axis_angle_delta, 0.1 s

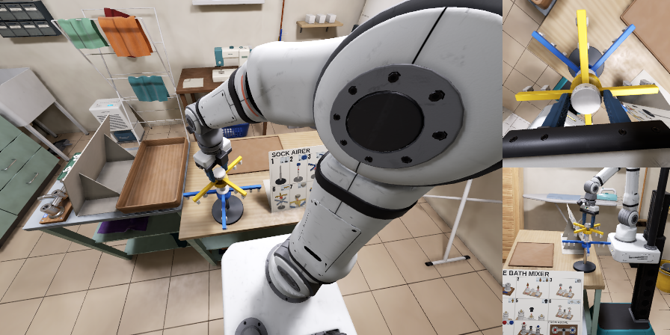R 361 195 297, 0 0 -100, 71 -71 0, 53. Base. Head -9 51. Camera -1 138 756, 62 -10 -78, -16 -99 0

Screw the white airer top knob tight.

position: 0.0 0.0 0.0; rotation: 0.00 0.00 1.00 2.0; gripper: 5.9
base: 0.0 0.0 0.0
head: 0.1 0.0
